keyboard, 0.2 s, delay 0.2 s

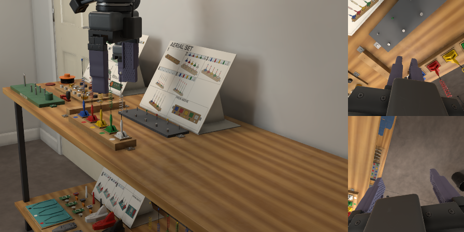R -102 168 784, 0 100 0, -40 0 -92, 94. L -176 329 1578, 0 100 0, -28 0 -96, 17. Base. Camera 1268, 1 29 96, 100 -2 0

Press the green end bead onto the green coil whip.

L> d30 f34 w10 q1
